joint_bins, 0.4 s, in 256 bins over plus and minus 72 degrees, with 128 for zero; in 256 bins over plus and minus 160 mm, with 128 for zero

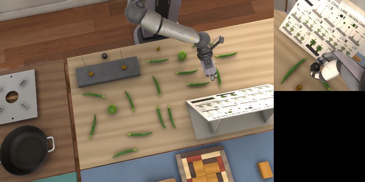R joints 105 20 65 95 -117 -49 96, 556 77 80, 0 27 -96, 100 1 0, 21, tips 13 21 104, 20 55 105, 6 54 105, -8 36 48. Torso joints 710. Base. Camera 902 -316 1109, -31 3 -95, 19 98 -3

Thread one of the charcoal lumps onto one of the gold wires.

142 161 124 152 135 128 112 22 128 128 128 128 127 128 128 128 128 128 128 128 128 128 128 128
